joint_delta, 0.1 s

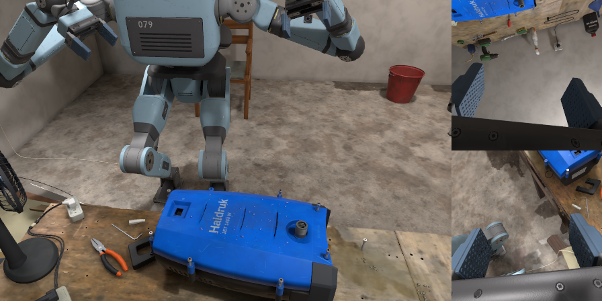R joints 60 35 -40 126 -98 79 12, 482 -84 466, 22 74 -64, 93 -36 -10, 94. L joints 17 71 22 135 -112 94 11, 448 477 522, 77 4 -63, 23 91 34, 94. Torso joints 150. Camera 1342 374 742, -81 -10 -57, -12 99 -1

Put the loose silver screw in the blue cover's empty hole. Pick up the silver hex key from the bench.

R500497490487496504492464 L493497490486495495497460
